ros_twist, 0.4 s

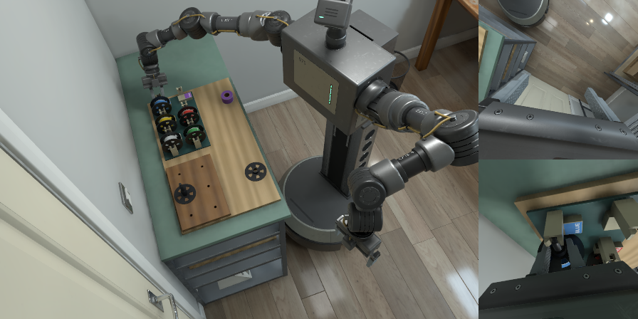R 510 -632 79, 28 43 -86, -93 33 -14, 31. L 439 490 365, 0 0 -100, 0 100 0, 110. Base. Camera 834 691 1500, -24 -48 -84, -79 60 -12

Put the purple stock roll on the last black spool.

right_twist: {linear: {x: -0.001, y: 0.001, z: -0.001}, angular: {x: 0.00, y: 0.00, z: 0.00}}
right_gripper: {position: 0.041}
left_twist: {linear: {x: 0.000, y: 0.000, z: 0.000}, angular: {x: 0.00, y: 0.00, z: 0.00}}
left_gripper: {position: 0.110}
cmd_vel: {linear: {x: 0.000, y: 0.000}, angular: {z: 0.000}}
